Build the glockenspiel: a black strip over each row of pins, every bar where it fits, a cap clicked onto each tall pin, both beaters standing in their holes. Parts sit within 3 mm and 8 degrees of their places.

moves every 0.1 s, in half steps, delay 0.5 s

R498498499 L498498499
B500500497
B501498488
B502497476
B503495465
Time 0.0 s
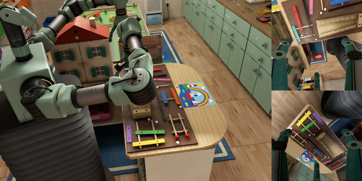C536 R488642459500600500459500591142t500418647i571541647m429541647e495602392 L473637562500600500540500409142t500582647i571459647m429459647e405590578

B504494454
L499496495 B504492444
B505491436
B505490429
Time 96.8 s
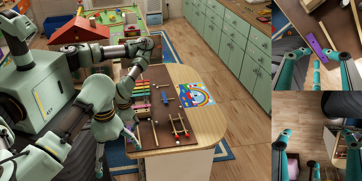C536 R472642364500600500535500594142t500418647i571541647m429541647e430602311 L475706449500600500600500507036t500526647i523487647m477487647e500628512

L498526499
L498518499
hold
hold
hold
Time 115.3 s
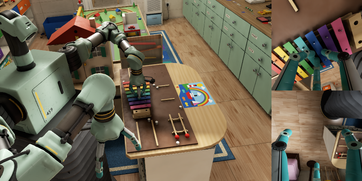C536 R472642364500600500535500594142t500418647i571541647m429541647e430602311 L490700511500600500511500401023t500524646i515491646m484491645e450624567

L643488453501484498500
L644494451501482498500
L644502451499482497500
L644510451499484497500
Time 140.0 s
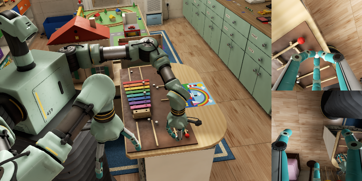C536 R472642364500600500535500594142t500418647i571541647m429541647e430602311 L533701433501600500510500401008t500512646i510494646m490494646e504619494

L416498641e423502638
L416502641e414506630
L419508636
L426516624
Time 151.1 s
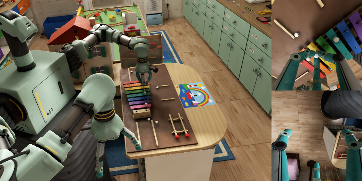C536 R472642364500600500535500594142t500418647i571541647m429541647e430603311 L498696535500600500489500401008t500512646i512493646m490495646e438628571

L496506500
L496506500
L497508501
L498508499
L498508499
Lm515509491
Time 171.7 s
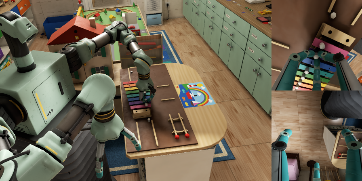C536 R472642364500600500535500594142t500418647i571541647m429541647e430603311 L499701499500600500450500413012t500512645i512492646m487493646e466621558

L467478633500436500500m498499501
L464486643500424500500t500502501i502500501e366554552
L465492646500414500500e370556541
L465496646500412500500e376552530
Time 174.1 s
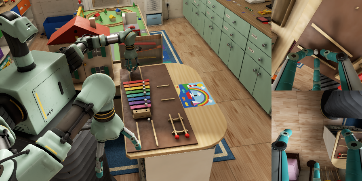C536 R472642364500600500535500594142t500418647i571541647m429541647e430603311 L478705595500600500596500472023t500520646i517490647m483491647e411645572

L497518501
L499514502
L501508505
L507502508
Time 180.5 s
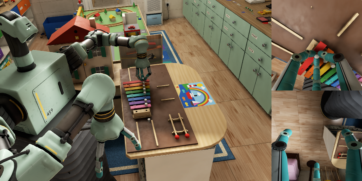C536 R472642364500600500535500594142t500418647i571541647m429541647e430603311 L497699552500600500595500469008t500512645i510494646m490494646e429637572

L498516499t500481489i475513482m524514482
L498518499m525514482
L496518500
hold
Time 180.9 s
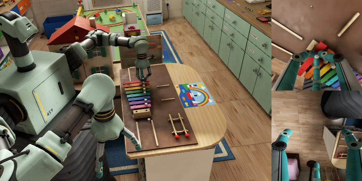C536 R472642364500600500535500594142t500418647i571541647m429541647e430603311 L497700552500600500595500469008t500512645i510494646m490494646e429637572

hold
hold
hold
hold
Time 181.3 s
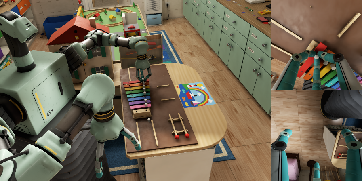C536 R472642364500600500535500594142t500418647i571541647m429541647e430603311 L497701552500600500595500469007t500511645i510494646m490494646e429637572

L496506500t500491495i487507492m513508492
L496496500t500501500i499500500m501500500
L497494501t500501500i501499500m499499500
L497492501t500502500i502499500m498499500
L496488500t500503500i503499500m497499500
L496480495t500506500i505497500m495498500
L497466482500502500500t500506501m494497500
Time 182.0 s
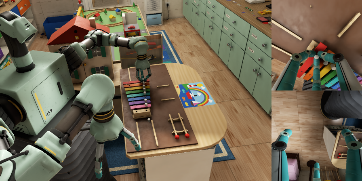C536 R472642364500600500535500594142t500418647i571541647m429541647e430603311 L497701552501600500595500469007t500511645i510495645m490494645e430637572

L499456465500508500500m496498500
L502456441500530500500i502499501
L503466423500554500500t500501501
L502478416500576500500
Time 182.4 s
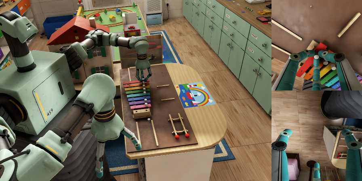C536 R472642364500600500535500594142t500418647i571541647m429541647e430603311 L497700552500600500595500469013t500514645i513493646m487492646e429637572

L501488418500586500500t500501500m500500501
L501494422500590500500
L500496424500592500500
L502498425500592500500
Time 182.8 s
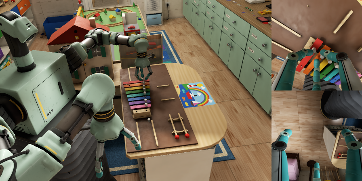C536 R472642364500600500535500594142t500418647i571541647m429541647e430603311 L497695548500600500593500465024t500520646i517490646m482490646e431635572

L503496423500592500500
L503498423500592500500
L503496423498592499500
L500498424500592500500
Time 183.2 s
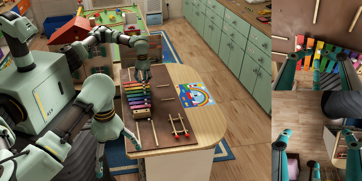C536 R472642364500600500535500594142t500418647i571541647m429541647e430603311 L498693536500600500571500429026t500521647i518490647m482489647e437630571

L502496425498592499500
L502496425500592500500
Re502502501 L502496425499592502500e567472464
L502498425499592502500e567466460
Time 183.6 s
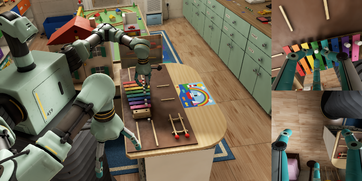C536 R472642364500600500535500594142t500418647i571541647m429541647e430603311 L499693524500600501528501404026t500521646i518490647m482489647e445626569

L502496425500592500500e570468455
L502496425500592500500e569468452
L502496425500592500500e568472449
L502498425500592500500e566474446
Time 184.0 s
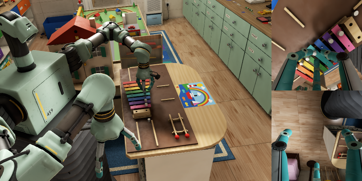C536 R472642364500600500535500594142t500418647i571541647m429541647e430603311 L500693512501600500479501402026t500521646i518490647m482489647e454623565

L500498424498592499500e563474442
L500498424500592500500
L502496425500592500500
L502502425500592500500
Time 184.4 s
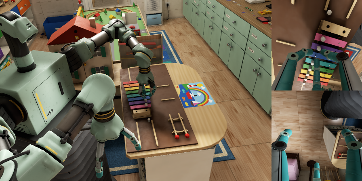C536 R472642364500600500535500594142t500418647i571541647m429541647e430603311 L500693502500600500439500421026t500521646i518490647m482489647e464619559

L502512428499592502500
L501530429499590502500
L501546434500582500500
L499558449500562500500
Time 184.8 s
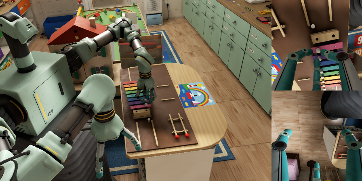C536 R472642364500600500535500594142t500418647i571541647m429541647e430603311 L501693489500600500406500465026t500521646i518490647m482489647e474615551

L500558468498538499500
L497542485
L496524495
hold
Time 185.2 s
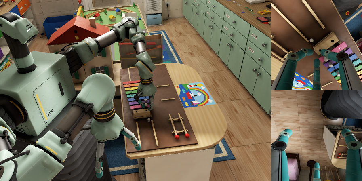C536 R472642364500600500535500594142t500418647i571541647m429541647e430603312 L502695478500600501401500514026t500521646i518490647m482489647e483612541

hold
L498498499500500500500
hold
hold
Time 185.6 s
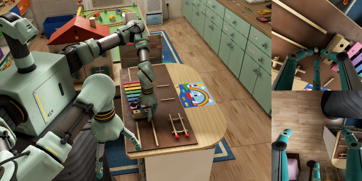C536 R472642364500600500535500594142t500418647i571541647m429541647e430603311 L502704471500600500408500540026t500521646i518490647m482489647e489614533

L500506500e507496492
L500516500e509506489
L500524500e510512487
L497528501e508518491
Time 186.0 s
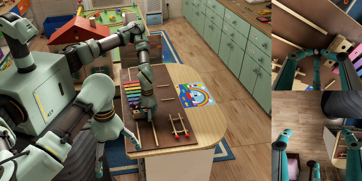C536 R472642364500600500535500594142t500418647i571541647m429541647e430603311 L502705471500600500409500541026t500521646i518490647m482489647e490615533

Le506512490
hold
L498502499
hold
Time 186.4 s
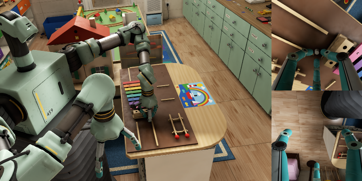C536 R472642364500600500535500594142t500418647i571541647m429541647e430602311 L502707471500600500409500541026t500521646i518490647m482489647e490615532

hold
hold
Lt500495500i495502500m505503500
hold
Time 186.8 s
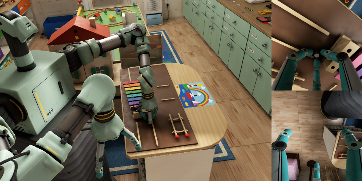C536 R472642364500600500535500594142t500418647i571541647m429541647e430603311 L502710471500600500409500541026t500521646i518490647m482489647e491617532

Lt500495500i495503500m505503500
Lt500495500i495503499m505503499
Lt500495500i495503499m505503499
Lt500495500i495503500m505503500
Lt500497498i496503497m505503497
Lt500492495i489506493m511507493
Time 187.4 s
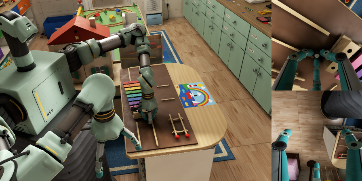C536 R472642364500600500535500594142t500418647i571541647m429541647e430603311 L502710471500600500409500541019t500517646i515491647m485491647e491617531

Lt500487492i483510488m517510488
Lm517510489
hold
hold
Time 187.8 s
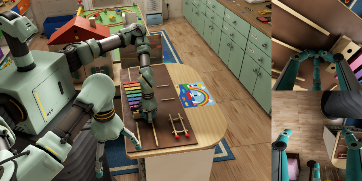C536 R472642364500600500535500594142t500418647i571541647m429541647e430603311 L502710471500600500409500541011t500513647i512493647m489493648e491617531

L497478501
L497456505
L497424517500498500500
L493404535500492500500
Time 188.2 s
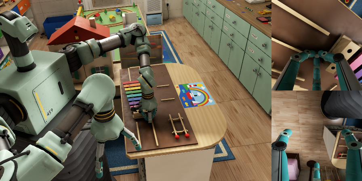C536 R472642364500600500535500594142t500418647i571541647m429541647e430603311 L502710471500600500409500541008t500513646i510494646m490494646e491617532

L489402567500476500500
L487416599500458500500e416496602
L484444624500444500500e398522612
L485470639500438500500e389542609
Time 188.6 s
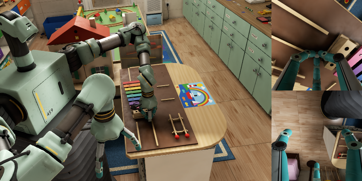C536 R472642364500600500535500594142t500418647i571541647m429541647e430603311 L502708471500600500409500541008t500513646i510494646m490494646e490616532

L485496639502438501500e389554597
L484512627502446501500
L487526594502460501500
L491532560
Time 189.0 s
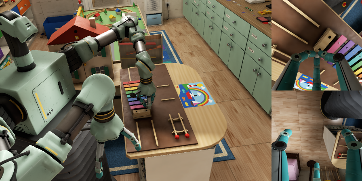C536 R472642364500600500535500594142t500418647i571541647m429541647e430603311 L502694479500600500405500532008t500513646i510494646m490494646e482611543

L495526529
hold
hold
hold
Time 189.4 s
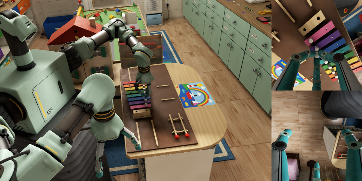C536 R472642364500600500535500594142t500418647i571541647m429541647e430602311 L499692503500600499400500497008t500513646i510494646m490494646e464618560

hold
hold
hold
L500498500
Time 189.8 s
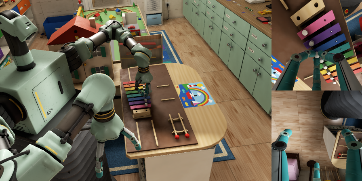C536 R472642364500600500535500594142t500418647i571541647m429541647e430602311 L499696508500600500400500490008t500513646i510494646m490494646e458621563

L500500500
L500504500
L497506501
L497508501
L498508499
L498508499
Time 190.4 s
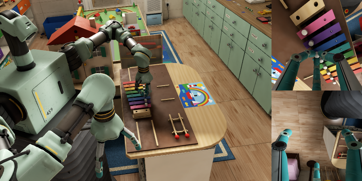C536 R472642364500600500535500594142t500418647i571541647m429541647e430602311 L499696508500600500400500490008t500513646i510494646m490494646e458621563

L497506498t500487493i485510490
hold
hold
hold
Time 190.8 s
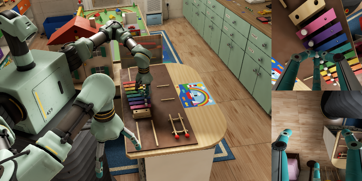C536 R472642364500600500535500594142t500418647i571541647m429541647e430602311 L499698509500600500400500490008t500513646i510494646m490494646e458622563

L497498501
hold
hold
L498504499t500482489i479513485m522514483
